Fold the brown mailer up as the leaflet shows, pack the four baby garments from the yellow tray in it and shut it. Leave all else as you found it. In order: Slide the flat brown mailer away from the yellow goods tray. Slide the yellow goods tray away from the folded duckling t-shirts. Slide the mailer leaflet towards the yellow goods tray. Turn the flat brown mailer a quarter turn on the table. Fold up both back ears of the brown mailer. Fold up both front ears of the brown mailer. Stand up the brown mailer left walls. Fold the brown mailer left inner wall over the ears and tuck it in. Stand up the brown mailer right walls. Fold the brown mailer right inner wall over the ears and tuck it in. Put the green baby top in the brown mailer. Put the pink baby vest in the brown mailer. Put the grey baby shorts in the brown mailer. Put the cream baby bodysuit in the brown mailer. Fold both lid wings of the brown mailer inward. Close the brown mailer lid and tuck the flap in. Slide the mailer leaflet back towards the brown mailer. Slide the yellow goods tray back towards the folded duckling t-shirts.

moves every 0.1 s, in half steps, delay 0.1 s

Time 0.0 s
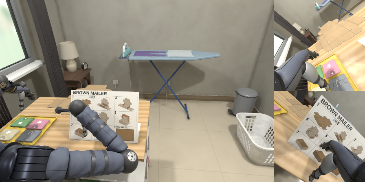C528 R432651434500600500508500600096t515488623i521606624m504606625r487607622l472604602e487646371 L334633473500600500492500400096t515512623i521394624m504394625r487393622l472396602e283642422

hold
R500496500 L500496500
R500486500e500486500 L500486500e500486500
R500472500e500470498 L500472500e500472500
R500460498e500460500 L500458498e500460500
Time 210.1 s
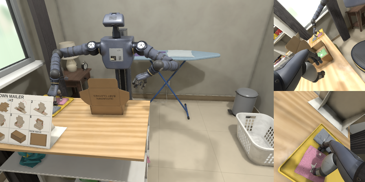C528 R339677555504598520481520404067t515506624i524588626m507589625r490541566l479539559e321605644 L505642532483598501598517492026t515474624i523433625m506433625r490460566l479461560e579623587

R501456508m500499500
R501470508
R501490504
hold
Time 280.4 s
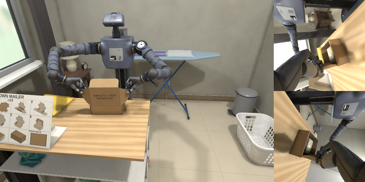C528 R405641519561562451562501578000t515540625i523552625m506554625r491540558l479541553e341588592 L483641514433561459551499414000t515461625i524449625m506447624r490459558l478460553e561632574

R537500526500536500500 L465502531500464502500m500503498r500499498l500499499
R538500521500536500500t500514495i498492497m500497498r500501499l500501499 L464502525500464500500
R539500515502536498500 L463502519500464500500
R540500509502536498500i498490496m500498499r500502499l500501499 L460502515500464502500t500484494i497510496m499502500r499498499
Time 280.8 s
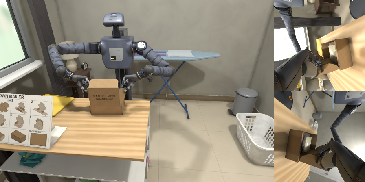C528 R413641524543562434584500555000t516540624i523555626m506553624r490542556l478542551e333585603 L476641520449562440575499434000t516461625i524447626m506448623r490458556l478458551e570633583

R542500505500536500500 L459502510502464502500
R537502503498532500500 L461504507498466500500
R525512514486520501500 L475514517486480503500
R511524528474506501500t498514495i499490496m500499499 L491526530474494503500
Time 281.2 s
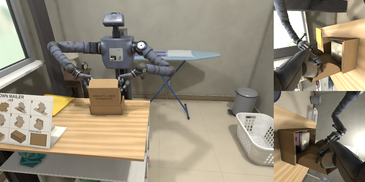C528 R419641525528560425594500535000t517540624i523556626m506552624r490543556l478542551e334580604 L470641522463560429588499453000t517461625i524446626m506448624r489457556l478458551e570634583

R505532538466498502500 L500534535466500502500t498484495i497511496m501500500
R504538536464498503500 L500538535464500503500
R506542533464498503500 L499542531464500501500
R505544530464496503500t497513495m501500500 L499544529464502501500
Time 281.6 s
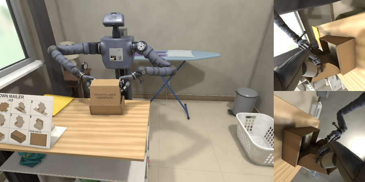C528 R420648533525537411594511531000t517540624i524556626m506552623r490543556l478542551e328594612 L470648529463537415589488456000t516460625i524445627m507448625r489457556l478458551e576638597

R504542524468496504500 L500542522468502502500
R503538518472498503500 L499538516472502501500
R504534513474498503500 L498536513476500500500t498486494
R502534512478498504500 L498534511478500500500
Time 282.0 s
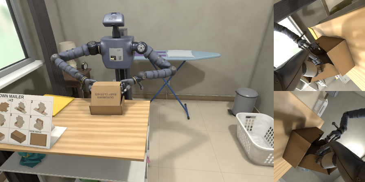C528 R421654537525517405594519528000t517540624i524556626m507553624r490543556l478542551e326615621 L470654533462517409589481460000t516460625i524445627m507448625r489457556l478458551e577643607

R504532509480496504500 L499532508480502500500
R501530508482498503500 L499530508484502499500
R499522506t496513496i497488496m499500501 L499520504489500498500
R500510502496498503500 L498510502i498513495
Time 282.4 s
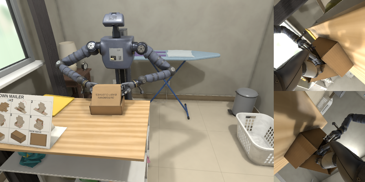C528 R420658538525505403594524525000t517540624i524556626m507553624r490543556l478542551e329629630 L470659535462505408589476462000t515461624i524445627m507448625r489457556l478458551e577646612

hold
Rt497512495i498488495m500496497
Lm499503498
hold
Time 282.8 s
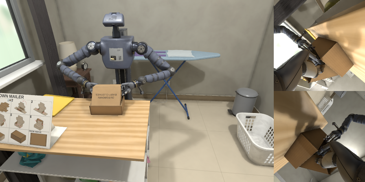C528 R420659538525505403594524525000t517540624i524556626m506552623r490543556l478542551e329630631 L470659535462504408589476462000t516462625i525446626m506448624r489457556l478458551e576646612

Rt496513495m500498499
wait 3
R502506500e499494494
Re499494492
hold
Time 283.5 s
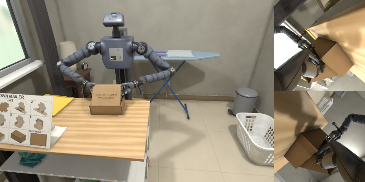C528 R421659538525505403594524526000t516539624i524556626m506552623r490543556l478542551e329629630 L470659535462504408589476462000t516462625i525446626m506449624r489457556l478458551e576646612

hold
hold
R497504496t497509497i498492497m500499500e499492494
R495504497t499503499i499498499m500499500e497490494
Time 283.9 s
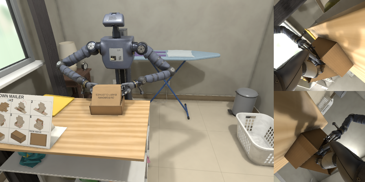C528 R420659538525505403594524526000t516539624i524556626m506552623r490543556l478542551e329629630 L470659535462504408589476462000t516462625i525446626m506449624r489457556l478458551e576646612

R494504501t500499500i500501500m500501500e496490499 Li496513495
R496504509500498500500t500497500i500502500m500502500
R494500521t500497500i500503500m500504500
R488496533502498500500t500497500i500505500m500505500
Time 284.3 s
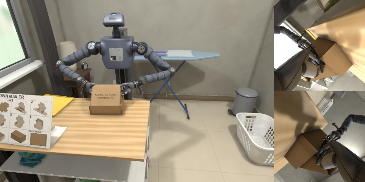C528 R419659540526505404593524526005t517536625i524558626m506554624r490543556l478542551e328628632 L470659535462504408589476462000t515462625i525447626m506449624r489457556l478458551e576646612

R467482545507494503500t499488499i500512499m500514500r500499502l500500503
R445468547511492506500t498478499i499514499m500518501r500498506l501498505
R439462521515494503500t499476499i500521499m500523501r500499504l501497506
R442460492518498501500t499485500i500516500m500517501r500497504l500499503e486426511 Lt498485495m500501500
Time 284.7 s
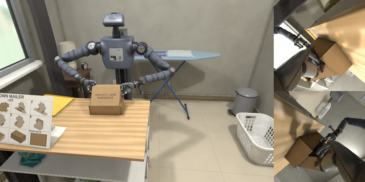C528 R411654549530512405591525532036t515519624i523571625m506570624r490541560l478541555e322611639 L470659535462504408589476462000t515462625i525447626m506449624r489457556l478458551e576646612

R447466475520504498500r500498504l500500502e492452510
R459478465521516492500m500504500l500500502
R472486458520526486500
R480494457517530483500r500501501
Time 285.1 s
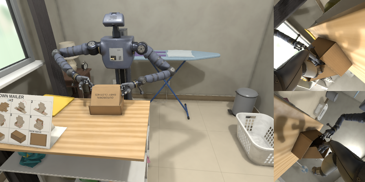C528 R401648543524524406594517528060t515509624i524584625m507584625r490539564l478540558e321604639 L470659535462504408589476462000t515462625i525447626m506449624r489457556l478458551e576646612

R484496456515530483500r500501501l501500501
R488498457516530485500r500501501
R490496457514530485500
R491496461514530485500r500500501l500499501
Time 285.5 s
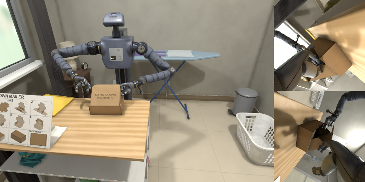C528 R397648535508533406599504510060t515509624i524584625m507584625r490540565l479540559e321604634 L470659535462504408589476462000t515462625i525447626m506449624r489457556l478458551e576646612

R494496467516530485500
R499492472518530485500
R502488475518530485500
R505486481518528485500
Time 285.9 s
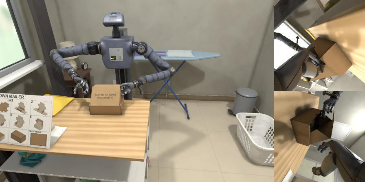C528 R396647527490546412598491484060t515509624i524584625m507584625r490540566l479539560e323600625 L470659535462504408589476462000t515462625i525447626m506449624r489457556l478458551e576646612

R507484484519528484500
R510482486519528484500e512490465
R512482488519526484500
R513480494519526484500
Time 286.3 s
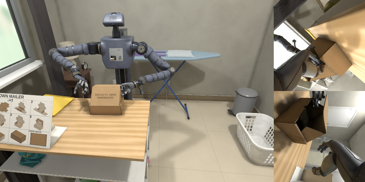C528 R397644524478560423591484462060t515509624i524584625m507584625r490540566l479539560e325597617 L470659535462504408589476462000t515462625i525447626m506449624r489457556l478458551e576646612

R515476495519526484500
R518476497521526484500
R518476497521526484500
R518476499521526484500
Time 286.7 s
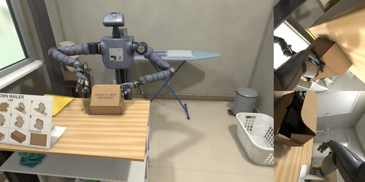C528 R400639523473574439579481442060t515509624i524584625m507584625r490540566l479539560e329593610 L470659535462504408589476462000t515462625i525447626m506449624r489457556l478458551e576646612

R518474501521526484500
R516474501521526484500
R516476499521526484500
R518476499521524484500
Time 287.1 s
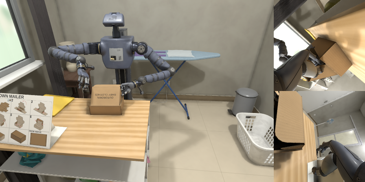C528 R404634524472586457564483425060t515509624i524584625m507584625r490540566l479539560e333589603 L470659535462504408589476462000t515462625i525447626m506449624r489457556l478458551e576646612

R518476499521524484500
R518476501521526484500e525472471
R520478500521526484500 Lt499486495i496513494
R525478502521526484500
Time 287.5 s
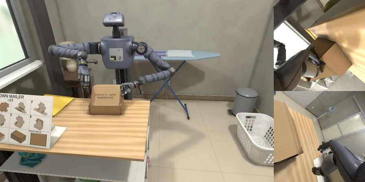C528 R408630525477595477546490412060t515509624i524584625m507584625r490540566l479539560e338583597 L470659535462504408589476462000t515462625i525447626m506449624r489457556l478458551e576646612

R529480503521526484500
R534482506519524484500
R545488510519524484500
R564496517519522484500
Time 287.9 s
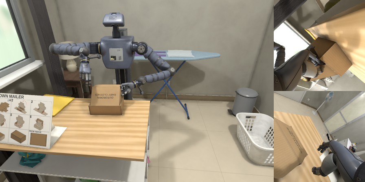C528 R414626527485599494530499405060t515509624i524584625m507584625r490540566l479539560e343581592 L470659535462504408589476462000t515461625i525446626m506449624r489457556l478458551e576646612

R582506524516518487500e555488453
R592514526513514492500e560488452
R593526528509512494500e564498452
R578546524507510495500e556514459
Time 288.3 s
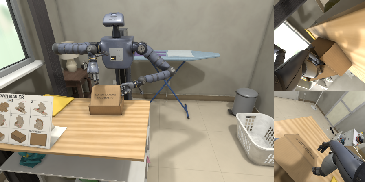C528 R434628533496600509515509402060t515509624i524584625m507584625r490540566l479539560e358579579 L470659535462504408589476462000t515461625i525446626m506449624r489457556l478458551e576646612

R556554518505506495500
R528534509
hold
R498500500
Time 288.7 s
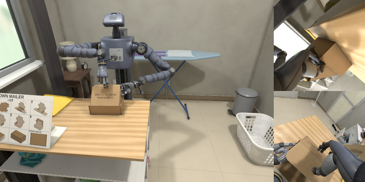C528 R445636536499599512511512401060t515509624i524584625m507584625r490540566l479539560e363582575 L470659535462504408589476462000t515461625i525446626m506448624r489457556l478458551e576647612

hold
hold
R497516505
R495528507500502500500
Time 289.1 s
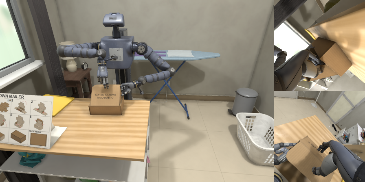C528 R444636536499599512512512401060t515509624i524584625m507584625r490540566l479539560e363583575 L470659535462504408589476462000t515461625i525446626m506448624r489457556l478458551e576647612

R497530505
R498522502
R500512500
hold
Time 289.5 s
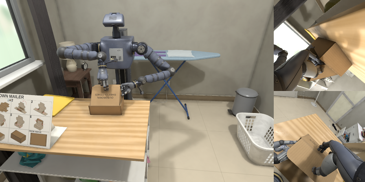C528 R444641537499599512511512401060t515509624i524585625m507584625r490540566l479539560e362585575 L470659535462504408589476462000t515461625i525446626m506448624r489457556l478458551e576647612

hold
hold
Rt501501500i500499500 L496500501t500493498i498507497m500501499
L495500505t500501500i500501500m500501500
L496500509t500501500i500498500m500498500
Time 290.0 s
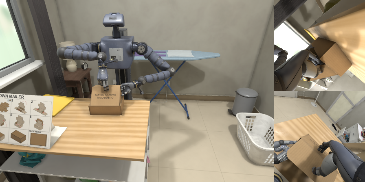C528 R444642537499599512511512401061t515509624i524584625m507584625r490540566l479539560e362585575 L470659535462505408589475462000t515462625i525446626m506448624r489457556l478458551e576647613

L501498514t500502500i500497500m500497500
L506498523t499502499i500496499m500495500
Rt500502500 L516496532502502500500t499506499i500491500m500491501r500501502l500500502
L540482540506506497500t500507500i499491500m500491501r501504504l500500503
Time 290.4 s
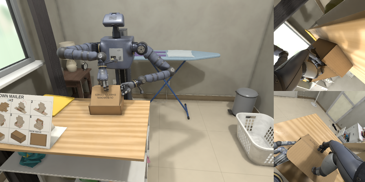C528 R444642537499599512511512401060t515509624i524584625m507584625r490540566l479539560e362585575 L471659539462505408589475462007t515465625i525443626m506445624r489457556l478458551e578646616

L558468540509508494500t500505500i499494500m500493501r500501505l501502505
L545472524509506494500r500501503l501501503
L523482502508504497500r500499504l501502504
L515488491506502499500r500499503
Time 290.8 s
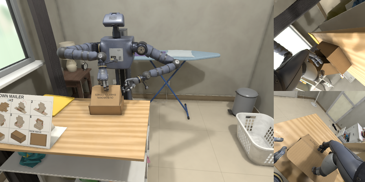C528 R444642537499599512511512401060t515509624i523584625m507584625r490540566l479539560e362585575 L480655546458512410586475457020t515471624i524435626m506436625r490459561l478460556e588629616

L514490489506502499500r500499503l501501503
L515490491506502497500r500500502l500500502
L513490492506502497500e508462486
L513490492506502499500r500501501e506460487
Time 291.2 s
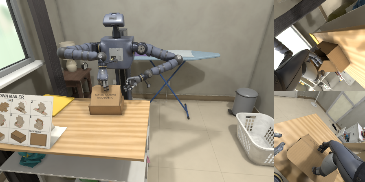C528 R444642537499599512511512401060t515509624i524584625m507584625r490540566l479539560e362585575 L483652544457516411585476454021t515471624i524435626m506436625r490458564l479461559e591619612

L515490491506502499500r500501501
L515490491506502497500
L515490491506502497500
L518488476514498499500e501476492
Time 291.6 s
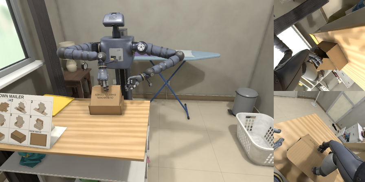C528 R444642537499599512511512401060t515509624i524584625m507584625r490540566l479539560e362585575 L486650542456521413584476452021t515471624i524435626m506436625r490459566l478461560e593608609

L525486449525492502500e497486484
L524488429531486502500
L517494426535484502500
L510496431535482500500
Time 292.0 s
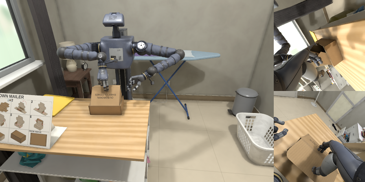C528 R444642537499599512511512401060t515510624i524584625m507584625r490540566l479539560e362585575 L491648531462537415588486454021t515471624i524435626m506436625r490459566l478461560e591608604

L503498438535484500500
L499500447535486500500
L494502454535488500500
Ri501499500 L489502461535488500500
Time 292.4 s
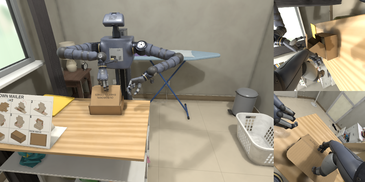C528 R444642537499599512511512401060t515510624i524584625m507584625r490540566l479539560e362585575 L492649518471559425592497462021t515471624i524435626m506436625r490459566l478461560e586613593

L486504466536488499500
Rt500500501 L484504468536490499500e466504449
L482504471536492499500
Ri500499501 L483506473536492497500
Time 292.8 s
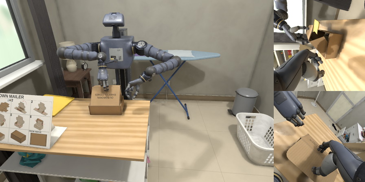C528 R444642537499599512511512401060t515510625i524584625m507584625r490540566l479539560e362585575 L489650512476576439595505469021t515471624i524435626m506436625r490459566l478461560e580614585

Rt500499499 L481506473536492497500
Rt500504499i499496500m500497500r500500499l500500499 L479506473536492499500
Rt500506499r500500497l501500497 L479508473536492499500
Rt500506500i499495499m500496500 L479508473534494498500
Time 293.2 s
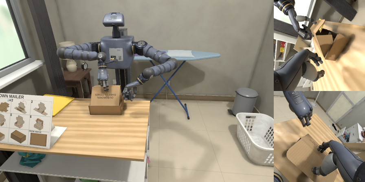C528 R444642537499599512511512401059t515510624i524584626m507584625r490540566l479539560e363585575 L485652507480590462597512477021t515471624i524435626m506436625r490459566l478461560e571615574

Rt500506500i500494500m500496500r500500497l501500497 L475508474534494498500
Rt500506500m500495500r500500497l500500497 L471508475536492499500
Rt500504500i500495500 L467512476536492499500
Rt500502500r500501498l500501499 L455518478534492498500e427498456
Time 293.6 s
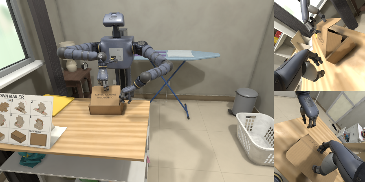C528 R444642537499599512511512401049t515516624i524580626m506579625r490540562l479539556e363585575 L479655501482598490598517487021t515471624i524435626m506436625r490459566l478461560e555616562

Rt500500499 L438526481530494499500e417498456
Rt500499500i500498500m500499500r500501500 L421532488522496500500
Rr500500502l500500501 L406536497510496500500
Rt500499500l500500502 L404544507502498500500
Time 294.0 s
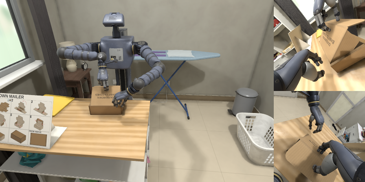C528 R444642537499599512511512401048t515515624i524578626m506578625r490541561l479540555e363585575 L464661499483598510598518495021t515471624i524435626m506436625r490459566l478461560e537618555

Ri500499500r500500502 L409550513
Rt500499500m500501500r500500502l500500502 L431542515
L468522516
L495504515500500500500e513496502
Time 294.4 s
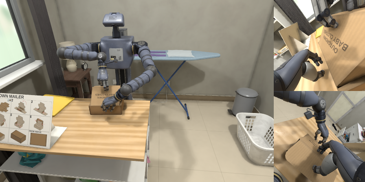C528 R444642537499599512511512401048t515515624i524578626m506578625r490540563l478540557e363585575 L448670501483598510598518495021t515471624i524435626m506436625r490459566l478461560e527622554

Rr500500501 L505498517e521494502
L503498514e515502503
Rl501500501
hold
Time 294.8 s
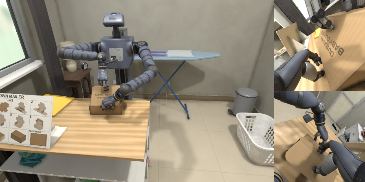C528 R444642537499599512511512401050t515514624i524578626m507579625r490540564l478540558e362585575 L447670504483598510598518495021t515471624i524435626m506436625r490459566l478461560e530622554

hold
R496504501489498498500
R492510501477498498500
R494516503473498497500i500499500m500499500
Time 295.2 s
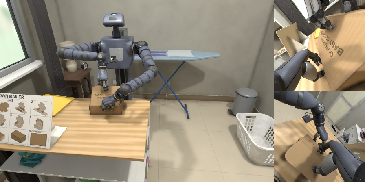C528 R443643537500600504512504401050t516514624i524578626m507579625r490540565l479540559e361586576 L447670504483598510598518495021t515471624i524435626m506436625r490459566l478461560e530622554

R496522503475500496500 L500500500
R498524498477500496500
R499526496477500498500e494520501
R499528492482500499500e500516498 Li500501500
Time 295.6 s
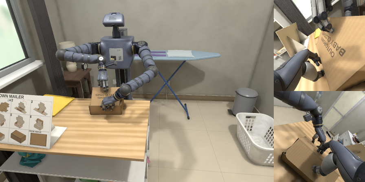C528 R443647536502599486512486402050t516512624i524577626m506578625r490540565l479540559e359591577 L447670504483598510598518495021t515471624i524435626m506436625r490459566l478461560e530622554

R498528490486500499500t499499500i500505500m500505500r500500501l500499501
R498530490487500498500t499497500i500507500m500507500
R499532492489500498500t499498500
R499528494487500498500
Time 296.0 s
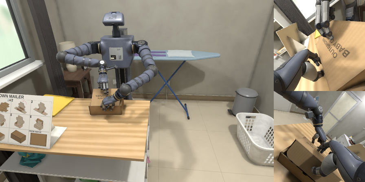C528 R443652535503597478512478403061t516507624i524582626m507583625r491540566l479539560e359594577 L447670504483598510598518495020t515471624i524436626m506436625r490459566l478461560e530621554

R498524500488500500500t498503500 Li500499500
R498520502492502499500t498506501
R499518504t498506501
R499516506t499507500
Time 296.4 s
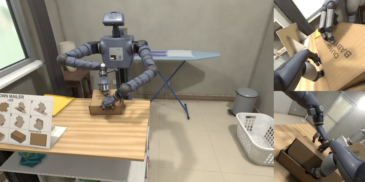C528 R443656535504596472511472405065t515505624i524585626m507584625r491540566l479539560e359599577 L447670504483598510598518495020t515471624i523436625m506436625r490459566l478461560e530621554

R499514506502500502500t499507500 Li500499500
R499514504504500501500t499508500
R501514504506500501500m500497500
R499512506508500501500t500508500i500497500
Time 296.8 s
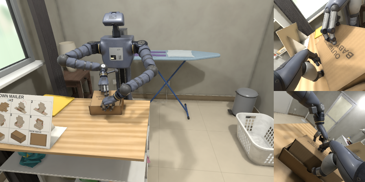C528 R443658537504596473511473404064t514508625i524586625m506587625r491540566l479539560e359601577 L447670504483598510598518495020t515471624i523436625m506436625r490459566l478461560e530621554

R499508506511500502500 Li501499500
R501504504521498504500i500496499m500495500e503480495
R500502502531498504500m500494500 Li501499500
R500504502538500505500i500496500m499493500
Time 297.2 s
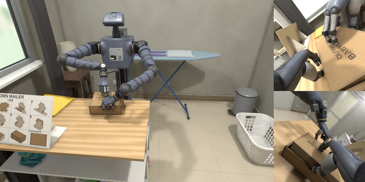C528 R443659538502599486512486402060t515511625i524585625m506588625r491540566l479539560e359598576 L447670504483598510598518495021t515471624i524435625m506436625r490459566l478461560e530622554

R501508504538500505500t500504499i500496500m500493500
R502510502533500504500t500503499i500497501m500492500e513484492 Le500500498
R502514502529500503500t500501499i500499500m500493500e511492492
R502516500521500502500t500496500i500502500e509500494 Le502498500
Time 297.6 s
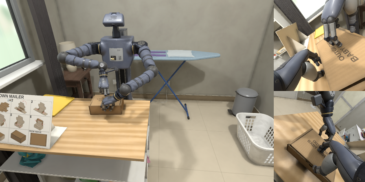C528 R443660539499600508512508401053t515514624i524582625m506582625r491540566l479539560e361595575 L447670504483598510598518495021t515471624i524435625m506436625r490459566l478461560e530622554

R500516500513500502500t500495501i500502500e507506495 Li500501500
Rm500503500e504504497
R498512502i500503501m500504500
Rm500505500 Li499500500
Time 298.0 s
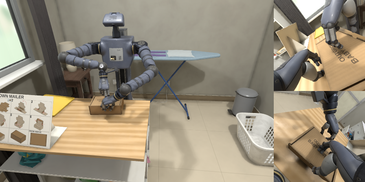C528 R443661539499599514512514402057t515509625i523583625m506580625r491540566l479539560e363595574 L447670504483598510598518495021t515471624i524436625m506436625r490459566l478461560e530621554

Rm500504500
R498506500t500504499i501498500m500498500 L501496496t500504500i499495500m501495500
R496482499t501503500m500498500 L510474486500498500500t500512500i500487500m501487500
R493454493502498502500t501508500i500495500m500495500r500500498l500501498 L520450478t500514500i501486500m500485500
